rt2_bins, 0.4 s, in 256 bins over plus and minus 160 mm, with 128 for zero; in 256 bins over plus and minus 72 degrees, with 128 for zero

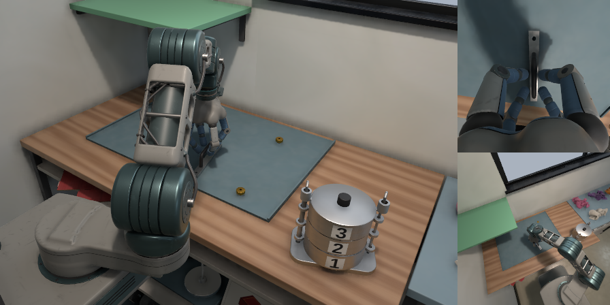R 541 53 62, 0 0 -100, -54 -84 0, 34, tips 0 -27 158, 25 0 157, 0 26 156, -26 0 157. Base. Camera -223 -524 667, 70 46 -55, 56 -83 2

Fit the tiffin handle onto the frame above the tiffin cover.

0 128 128 128 128 128 128 236 128 139 127 119 128 128 128 119 129 138 128 127 128 128 128
